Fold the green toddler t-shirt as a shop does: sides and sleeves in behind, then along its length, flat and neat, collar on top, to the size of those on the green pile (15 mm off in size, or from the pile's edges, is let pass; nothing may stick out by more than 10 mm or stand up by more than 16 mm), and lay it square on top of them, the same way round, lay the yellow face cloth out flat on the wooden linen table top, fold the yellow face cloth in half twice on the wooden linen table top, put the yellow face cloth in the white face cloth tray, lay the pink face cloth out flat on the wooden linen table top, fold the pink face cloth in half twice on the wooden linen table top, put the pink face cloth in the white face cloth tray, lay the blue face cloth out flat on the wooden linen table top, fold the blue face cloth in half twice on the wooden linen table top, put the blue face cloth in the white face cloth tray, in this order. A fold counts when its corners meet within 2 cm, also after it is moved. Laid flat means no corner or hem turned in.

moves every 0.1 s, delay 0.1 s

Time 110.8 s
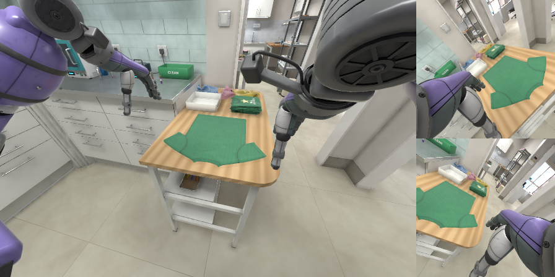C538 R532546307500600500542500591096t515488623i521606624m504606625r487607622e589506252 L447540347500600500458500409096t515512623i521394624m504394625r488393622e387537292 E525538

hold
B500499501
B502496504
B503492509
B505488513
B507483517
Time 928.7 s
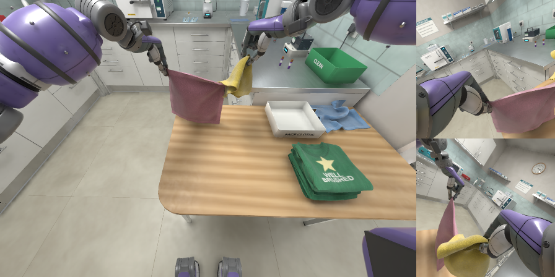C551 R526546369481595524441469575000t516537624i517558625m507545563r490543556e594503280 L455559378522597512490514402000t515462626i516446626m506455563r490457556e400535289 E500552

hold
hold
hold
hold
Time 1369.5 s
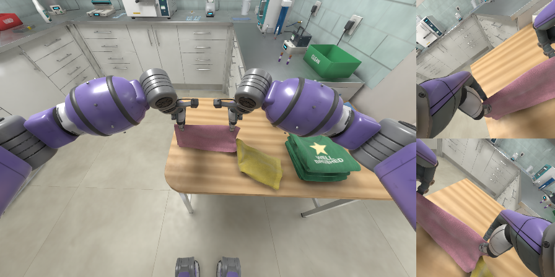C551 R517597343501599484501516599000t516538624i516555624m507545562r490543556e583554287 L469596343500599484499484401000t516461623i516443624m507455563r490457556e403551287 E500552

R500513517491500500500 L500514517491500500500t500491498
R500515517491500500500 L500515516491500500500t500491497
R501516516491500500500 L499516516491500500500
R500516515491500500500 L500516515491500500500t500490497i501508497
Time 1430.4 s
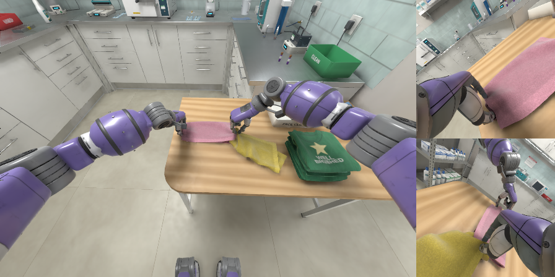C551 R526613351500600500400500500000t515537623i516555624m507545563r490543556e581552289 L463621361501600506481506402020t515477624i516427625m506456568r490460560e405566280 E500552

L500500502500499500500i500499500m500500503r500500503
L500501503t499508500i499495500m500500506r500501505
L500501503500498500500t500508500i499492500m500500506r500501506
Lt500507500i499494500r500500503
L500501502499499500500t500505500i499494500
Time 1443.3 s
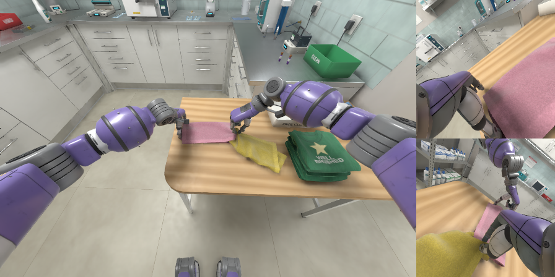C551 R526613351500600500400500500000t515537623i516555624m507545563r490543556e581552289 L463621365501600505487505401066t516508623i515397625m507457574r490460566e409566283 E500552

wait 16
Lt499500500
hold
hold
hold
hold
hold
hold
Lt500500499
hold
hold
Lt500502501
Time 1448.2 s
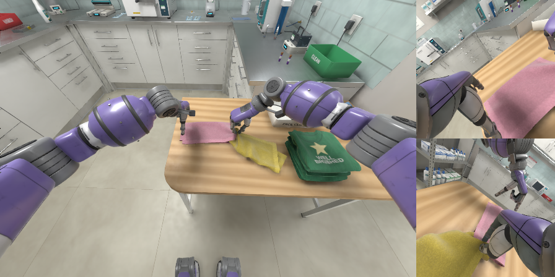C551 R526613351500600500400500500000t515537623i516555624m507545563r490543556e581552289 L470606359501600505487505401071t515512623i515395624m507457574r490460566e408563284 E500552

L500500495499507500500t500496502i500503501
L500500494500509500500t500491503i500508502m500500499r500500499
L500501492500511500500t500495501i500504501m499500501r500501500
L501501492500512501500t500496501i500502501m499500500r500500499
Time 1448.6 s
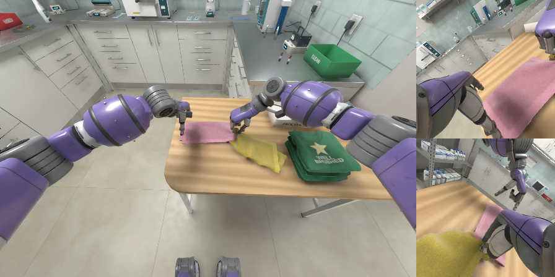C551 R526613351500600500400500500000t515537623i516555624m507545563r490543556e581552289 L470606357501600505476505403062t515506625i515401626m507457573r490460566e404561283 E500552

L501501492499513501500t500501499i500500499m500500501r500500501
L501501492499514500500t500501500
L501501491499515500500t500497501i500504501m500500499r500500499
L500501491500516500500t500499500i500495499m500499500r500499500
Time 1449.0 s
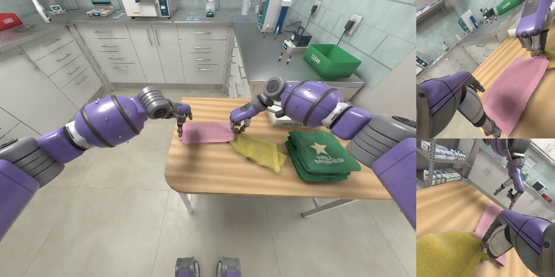C551 R526613351500600500400500500000t515537623i516555624m507545563r490543556e581552289 L470606354501600504461504408060t515505625i515405627m506457574r490460566e402560282 E500552

L501501492500517500500t500494499i500500498r500499500
L501501493500517500500t500493499i500505499m500500501r500500501
L502502493499517500500t500492499i500508499
L502502493499517500500t500501500i500499500
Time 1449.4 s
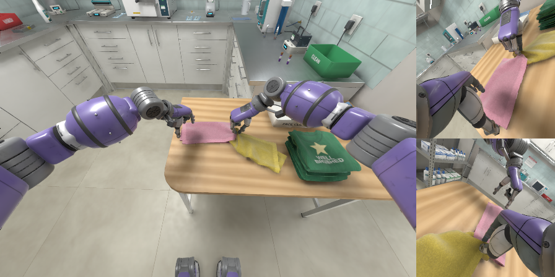C551 R526613351500600500400500500000t515537623i516555624m507545563r490543556e581552289 L471607351502600503440504420053t515499625i515407626m506456574r490459566e399558280 E500552

L501503493499518500500t500495500i500504500m500500499r500500499
L501503495500518500500t500498500i500502500m500500499r500500499e499494502
L501503496500517500500t500492500i500508500m500499500
L502503496499517500500t500499500i500499500m500500501
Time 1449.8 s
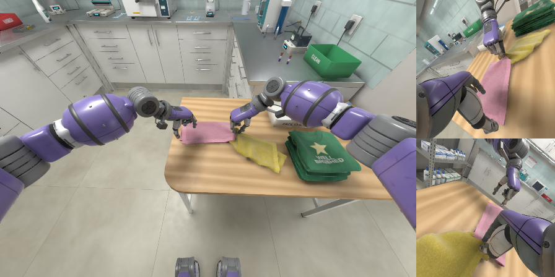C551 R526613351500600500400500500000t515537623i516555624m507545563r490543556e581552289 L471608348502600502421503439045t515494625i515412626m506456574r490460566e398556281 E500552

L503505495499517500500t500496500i500503500m500500499
L502505496500517500500t499500500i500500499m500501500r500500501
L502506496500517501500t500494500i500507500
L501507497500516501500t500490500i500511500m500500501
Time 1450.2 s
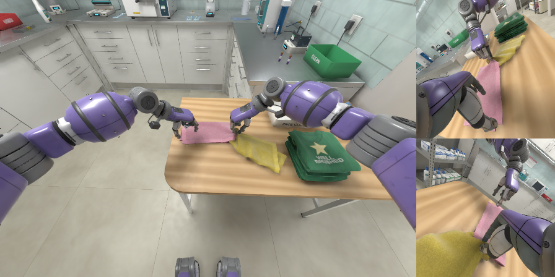C551 R526613351500600500400500500000t515537623i516555624m507545563r490543556e581552289 L472610346502600501410503457040t515491625i515415626m506456574r490460566e400557282 E500552

L501507497499515501500t500490500i500512500
L502507497499514500500t500492500i500505500
L502506498500513500500t500498500i500506500
L502506499500512500500t500497500
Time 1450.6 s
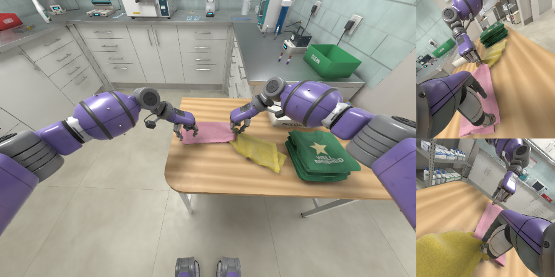C551 R526613351500600500400500500000t515537623i516555624m507545563r490543556e581552289 L473612345502600500403502477025t515481625i515426626m506457574r490460566e404558284 E500552

L501505500500510501500t500496500i500505500
L501504500500509501500t500498500i500502500
L501503500500506500500t500495499i500506499m500500499r500500499
L500501499500503500500t500498500i500501500m500499500
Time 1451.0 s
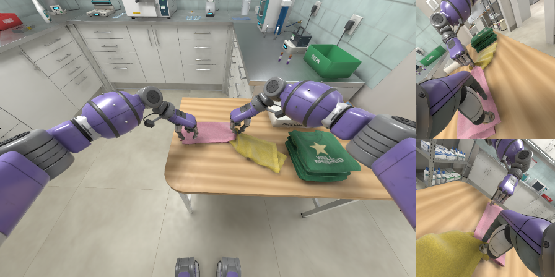C551 R526613351500600500400500500000t515537623i516555624m507545563r490543556e581552289 L473615345501600500400501492019t515477625i515430626m506457574r490460566e407559286 E500552

Lt500498500m500500501
L500500500m500500501
Lr500500501
L500502500t500501500i500499500
L500506500
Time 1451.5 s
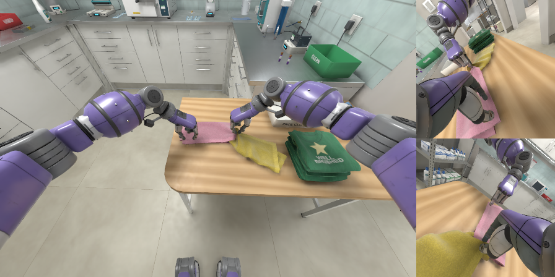C551 R526613351500600500400500500000t515537623i516555624m507545563r490543556e581552289 L473615344501600500400501495016t515475625i515431626m506457575r490460566e408559286 E500552

L500510500t500502500i500498500
L501510501
L500510501t500502500
L500510501
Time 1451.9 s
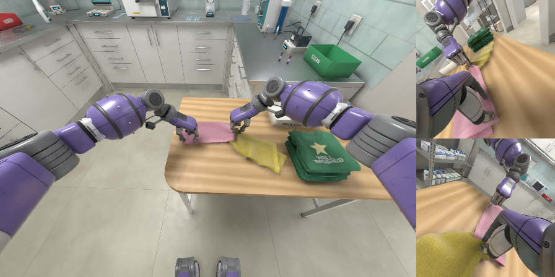C551 R526613351500600500400500500000t515537623i516555624m507545563r490543556e581552289 L474618344501600500400501495019t515476625i515430626m506457575r490460566e409561286 E500552

L500508500
L501504500
hold
Li499499500
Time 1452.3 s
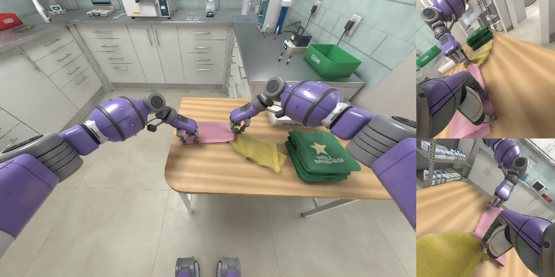C551 R526613351500600500400500500000t515537623i516555624m507545563r490543556e581552289 L474621345501600500400501495020t515478625i516430626m506457575r490460566e410562286 E500552

hold
Li499498500
L500502500
hold
Li500498500
Li500497500
L500502500
Lt500496499i500502500m500500499r500500499
L501502500t501492498i501507499m500500497r500500498
Lt501488498i501511498r500500497
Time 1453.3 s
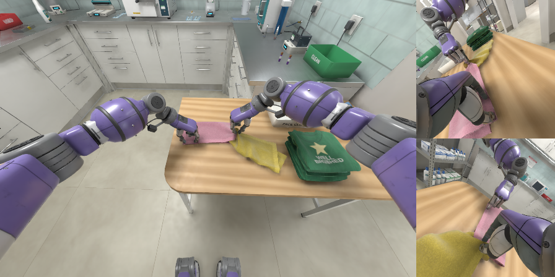C551 R526613351500600500400500500000t515537623i516555624m507545563r490543556e581552289 L474621345501600500400501495018t515476624i515430625m506456574r490460566e410562286 E500552

L501502500i501510498m500500497r500500497
L501502500t500493499i501507499m500500497r500500497
Lt500495499i501506499m500500497r500500497
L501501500t500495499i500505499m500500497r500500497
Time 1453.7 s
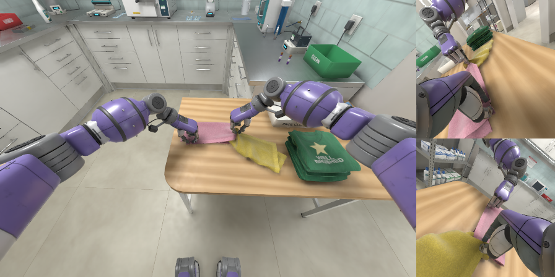C551 R526613351500600500400500500000t515537623i516555624m507545563r490543556e581552289 L474622345501600500400501495003t516465622i516440624m506457570r490459562e410562286 E500552

L501501500t500496499i500505499m500500497r500500497
L502502500t500496499i500504499m500500497r500499497
Li500504499m500500497r500499497
L501501500t500496499m500500497
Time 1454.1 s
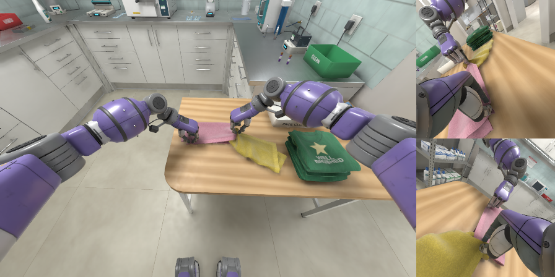C551 R526613351500600500400500500000t515537623i516555624m507545563r490543556e581552289 L475622345501600500400501495000t516463622i516443623m507456566r490459558e411562286 E500552

L501501500i500504499m500499498r500499498
L502502500t500495499m500499498
L502502501m500499499r500499499
L502502500
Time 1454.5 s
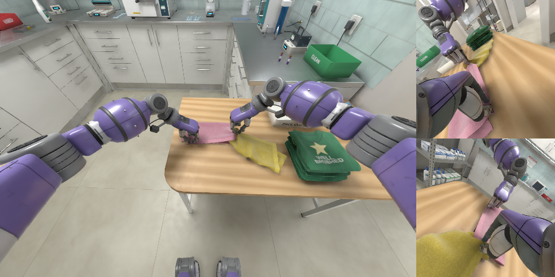C551 R526613351500600500400500500000t515537623i516555624m507545563r490543556e581552289 L476622345501600500400501495000t516463622i516444623m507456563r490458556e411562287 E500552

L502502500
L502502500
Lt500495499
L502502500
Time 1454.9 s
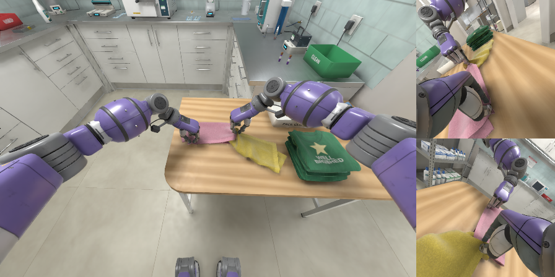C551 R526613351500600500400500500000t515537623i516555624m507545563r490543556e581552289 L476622345501600500400501495000t516463622i516444623m507455563r490457556e411562287 E500552

Li500504499
Lt500494498
L501502500i501505499
hold
L501501500
Lt500493498
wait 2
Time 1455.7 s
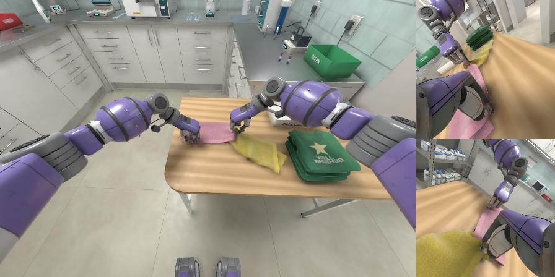C551 R526613351500600500400500500000t515537623i516555624m507545563r490543556e581552289 L477622345501600500400501495000t516463623i517445623m507455563r490457556e412562287 E500552

L501495504i500505498
L501490507
L501486510
L501486509
L501485509
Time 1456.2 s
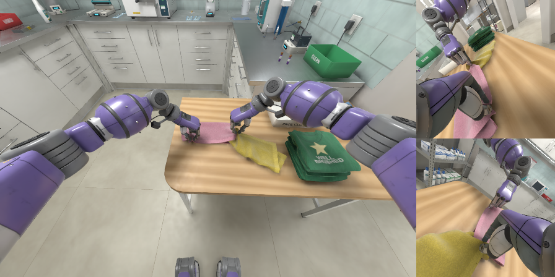C551 R526613351500600500400500500000t515537623i516555624m507545563r490543556e581552289 L477619347501600500400501495000t516462623i516444623m507455563r490457556e413561288 E500552

L501486508
L500491506
hold
L500500500
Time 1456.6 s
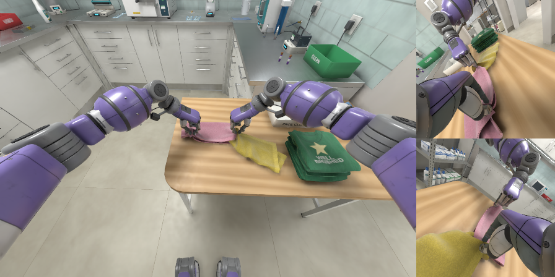C551 R526613351500600500400500500000t515537623i516555624m507545563r490543556e581552289 L477613350501600500400501495000t516462623i516444623m507455563r490457556e414558290 E500552

hold
hold
L500497502501499500500
L501494505
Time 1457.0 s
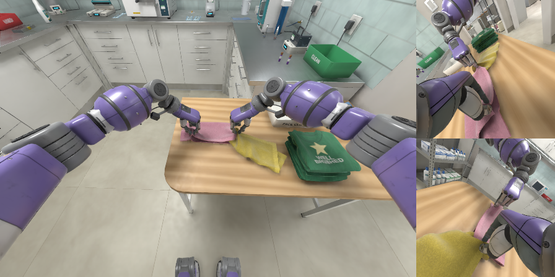C551 R526613351500600500400500500000t515537623i516555624m507545563r490543556e581552289 L477613350501600500400501495000t516462623i516444623m507455563r490457556e414558290 E500552

R500499500 L501492507502499500500
R500499501 L501491508502499501500
R500498501 L501490509502499501500
R500498501 L501488510503499501500
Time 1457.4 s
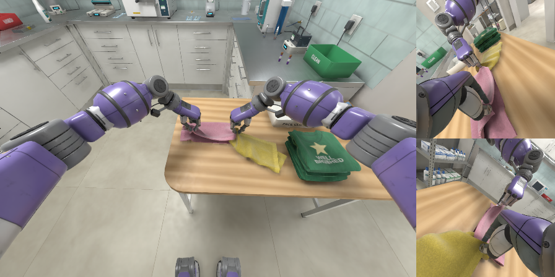C551 R526613351500600500400500500000t515537623i516555624m507545563r490543556e581552289 L477610353500600503400501493000t516462623i516444623m507455563r490457556e415557291 E500552

L502489511503499500500
R500499501 L502488512503498500500
R500498501 L503489512503498501500
R500498501 L503489513504498501500
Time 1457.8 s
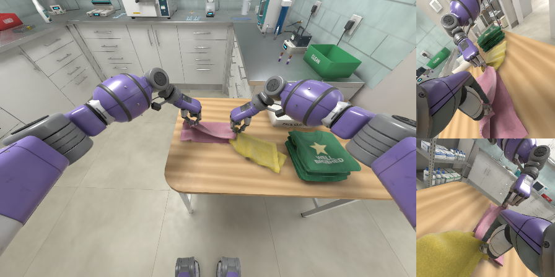C551 R526612351500600500400500500000t515537623i516555624m507545563r490543556e581552289 L478605358500600506400501491000t516462623i516444623m507455563r490457556e416555293 E500552

R500498501 L503491512505498501500
L502491512505498501500
L503492511505498500500
R500499500 L503493511504498500500
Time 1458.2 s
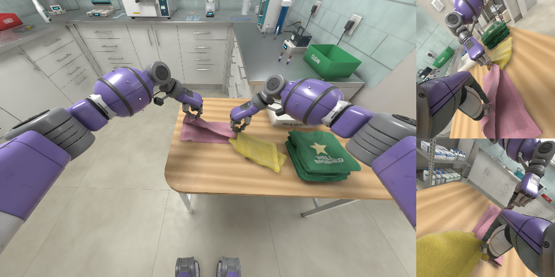C551 R526611351500600500400500500000t515537623i516555624m507545563r490543556e581552290 L479601363498599513401500489000t516462623i516444623m507455563r490457556e418553295 E500552

R500499501 L503495509503498500500
R500499501 L502495507503499500500
L501497504502499500500
L500499502
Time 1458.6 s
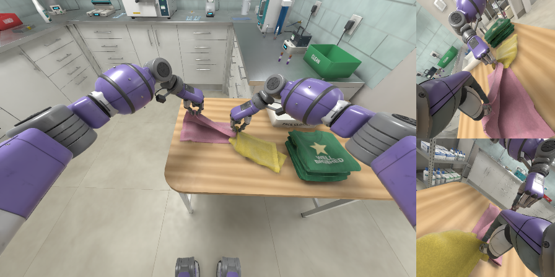C551 R526611352500600500400500500000t515537623i516555624m507545563r490543556e580551290 L480599367498598517401501487000t515462623i516444623m507455563r490457556e419552296 E500552

hold
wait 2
L498503499499501500500
R500501499 L497507498499502500500
R500502499 L496510497498502500500
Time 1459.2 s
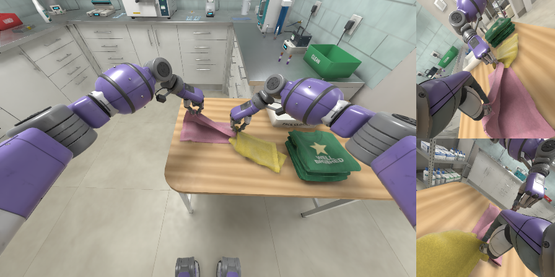C551 R526611352500600500400500500000t515537623i516555624m507545563r490543556e580551290 L480599367498599517401500486000t515462623i516444623m507455563r490457556e420552296 E500552

R500503499 L496511497498503500500
R500503498 L495512496498503500500e500501500
R499504498 L495513494497503501500
R500504498 L494513492497503501500
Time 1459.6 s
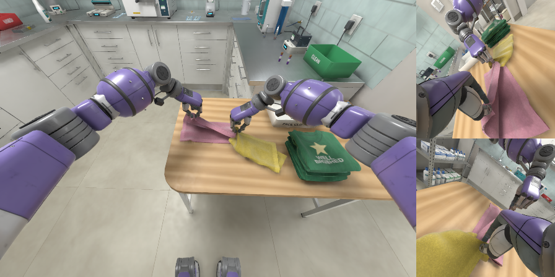C551 R526612351500600500400500500000t515537623i516555624m507545563r490543556e581552289 L479604366499599514400500490000t515462623i516444623m507455563r490457556e420553295 E500552

R500504497 L495513491497504501500
R500504497 L495513490497503502500
R500504497 L496512488497503503500
R501503497 L496512487497503503500
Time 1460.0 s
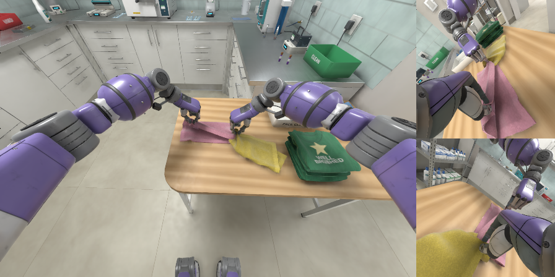C551 R526614350500600500400500500000t515537623i516555624m507545563r490543556e581553289 L476609362497599510400498495000t516462623i516444623m507455563r490457556e420555294 E500552

R501503497 L496512486497503503500
R500504497 L497512485496503503500
R500504497 L497510486496503503500
R500504497 L498510487497503503500
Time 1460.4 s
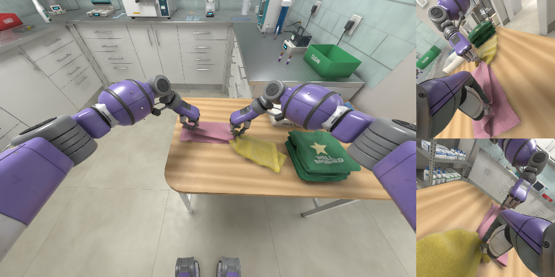C551 R526615349500600500400500500000t515537623i516555624m507545563r490543556e582554288 L475614356494600506400494499000t516462623i516444623m507455563r490457556e418556293 E500552

R500503497 L498509488497503504500
R500503497 L498509489497502504500
R500503498 L499508490498502503500
R500503498 L499507491498502503500
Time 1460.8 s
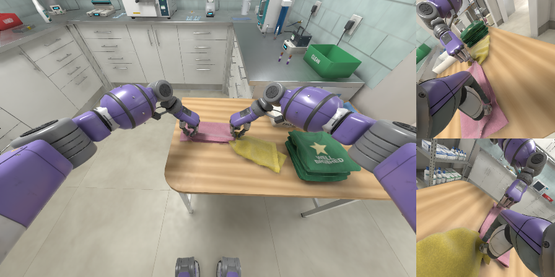C551 R526616348500600500400500500000t515537623i516555624m507545563r490543556e583554287 L474617351489599502401489503000t516462623i516444623m507455563r490457556e417557292 E500552

L499505493
L500503496
hold
hold
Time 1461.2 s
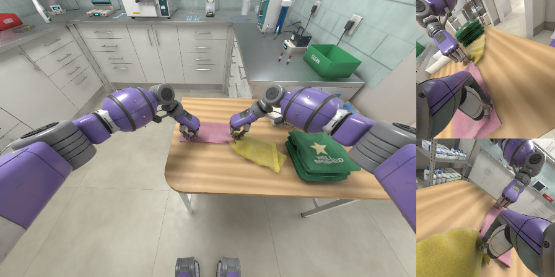C551 R526617347500600500400500500000t515537623i516555624m507545563r490543556e583555287 L473620348486599501401486505000t516462623i516444623m507455563r490457556e417558292 E500552

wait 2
L499499500500500502500
L497499500500500503500
L497499499500500504500t500496499i500503499m500500502r500501502
L496500499500500503500t499503501i499496501m500500504r500502506
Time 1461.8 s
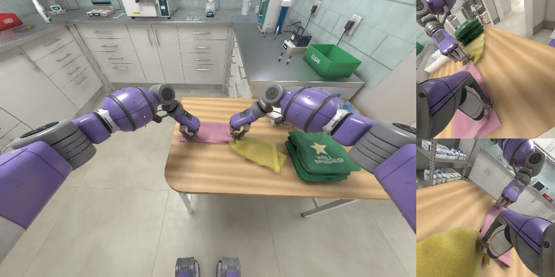C551 R526617347500600500400500500000t515537623i516555624m507545563r490543556e583555287 L473619348484599501401484505000t516462623i516444623m507455563r490457556e417558292 E500552

L496500500500500503500t500508502i499492502m500502508r500501507
L496500500500500503500t500508501m499501509r500500507
L497499500t500509501i499492501r500501505
L497499500t499503500i499496500
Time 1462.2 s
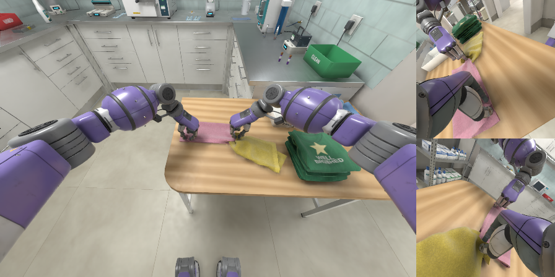C551 R526617347500600500400500500000t515537623i516555624m507545563r490543556e583555287 L471619348480598501402480505007t515468624i515437625m507457571r490459563e417557292 E500552

L497500500t500506500i500491500m500500502
L497500500t500502500i500495500
L497500500t500507500i500491500
L497499500t500503500i499495500
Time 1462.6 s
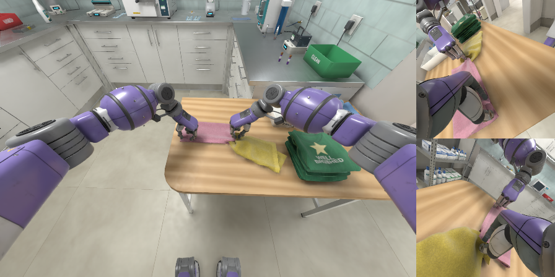C551 R526617347500600500400500500000t515537623i516555624m507545563r490543556e583555287 L470619348479598501402479505016t515474624i515430625m506457574r490460566e416557292 E500552

L496499500t500507500i499491500
L496499501t500503500i499494500
L496500501t500506500i500491499
L497498501i500494500
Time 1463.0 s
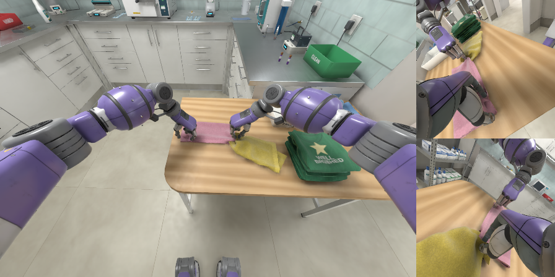C551 R526617347500600500400500500000t515537623i516555624m507545563r490543556e583555287 L468619348479598501402479506027t515480624i515421625m506457575r490460566e415557292 E500552

L497492500500500499500t500505500i500494500
L498484500500500497500t500504500i500495500e492492500
L497480500500500495500t500504500i500499500
L500481501500500495500t500504500
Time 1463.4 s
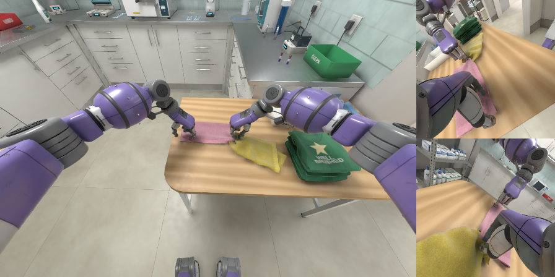C551 R526617347500600500400500500000t515537623i516555624m507545563r490543556e583555287 L467615348481598501402481505035t515485624i515415625m506457575r490460566e413555291 E500552

L513486507499501494500i500502500
L528491513499501494500t500504500i501500500
L538494516499501493500i500499500
L538494516500501494500t500503500
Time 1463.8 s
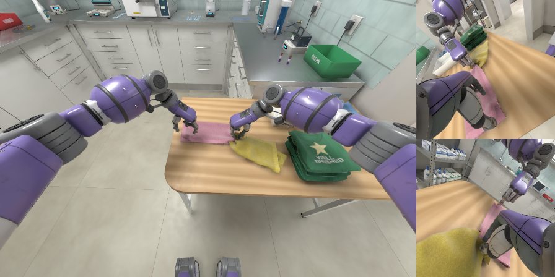C551 R526617347500600500400500500000t515537623i516555624m507545563r490543556e583555287 L472609350489599500401489506039t515490624i515416625m506457575r490460566e416554293 E500552

L537495516500501494500t500503500i500498500
L535495515500500494500
L523497510500500496500
hold
